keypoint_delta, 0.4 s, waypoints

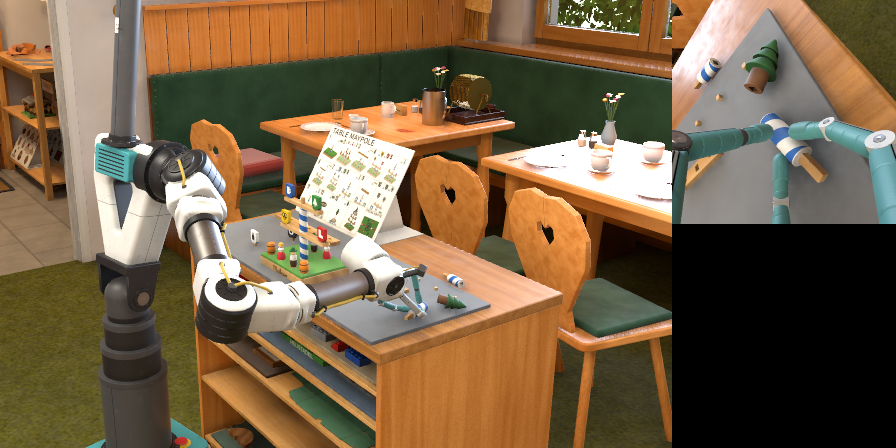R 183 835 1844, 44 66 61, -38 75 -54, 21, tips 0 -18 199, 13 4 198, -18 7 201. Base. Camera 1628, 0 32 95, 100 0 0

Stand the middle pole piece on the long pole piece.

R505497508496505502485519484t500494500i507506501m496505499 B500500500
